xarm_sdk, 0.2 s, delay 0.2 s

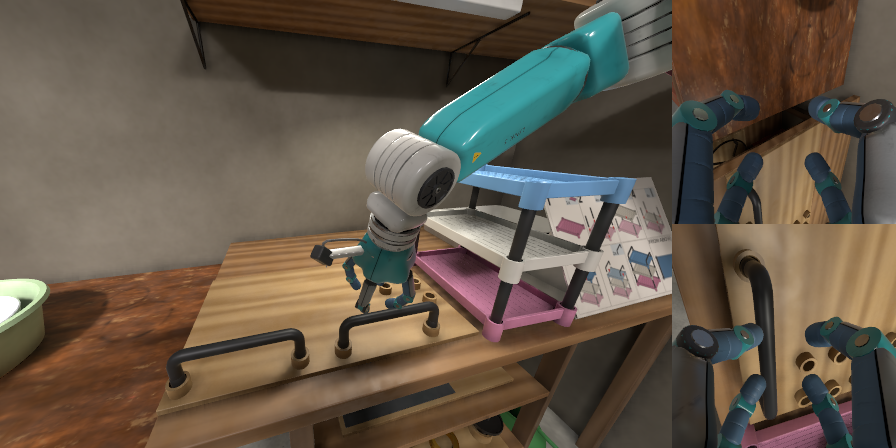R 426 -198 124, 35 -6 -94, 57 -78 27, 44, tips 0 -29 123, 29 0 123, 0 29 124, -29 0 123. L 438 332 194, 68 -6 -73, 58 66 48, 50, tips 0 32 123, 31 0 123, 0 -32 124, -32 0 123. Base. Head -21 20. Camera 164 -32 351, 88 -34 -34, -36 -93 0
right.set_servo_cartesian([426.0, -197.8, 124.5, 164.2, -13.4, 40.1])
right.set_gripper_position(297)
right.move_thumb(0.0, -28.6, 123.3)
right.move_index(28.6, 0.0, 123.4)
right.move_middle(0.0, 28.9, 123.5)
right.move_ring(-28.8, 0.0, 123.4)
left.set_servo_cartesian([437.9, 331.8, 194.5, 146.4, 29.0, 120.7])
left.set_gripper_position(340)
left.move_thumb(0.0, 31.6, 123.1)
left.move_index(31.4, 0.0, 122.9)
left.move_middle(0.0, -32.2, 123.6)
left.move_ring(-31.8, 0.0, 123.1)
base.move(0.0, 0.0, 0.0)
head.move(-21.0, 19.6)

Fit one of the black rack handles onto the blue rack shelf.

right.set_servo_cartesian([425.3, -199.6, 124.4, 164.2, -13.5, 40.1])
right.set_gripper_position(301)
right.move_thumb(0.0, -29.5, 123.3)
right.move_index(28.7, 0.0, 123.3)
right.move_middle(0.0, 29.3, 123.5)
right.move_ring(-29.1, 0.0, 123.4)
left.set_servo_cartesian([438.7, 330.2, 195.1, 146.3, 29.0, 120.7])
left.move_thumb(0.0, 30.8, 123.0)
left.move_index(31.5, 0.0, 122.8)
left.move_middle(0.0, -32.3, 123.5)
left.move_ring(-32.3, 0.0, 122.8)
base.move(-3.7, -2.3, 2.4)
head.move(-20.9, 19.7)
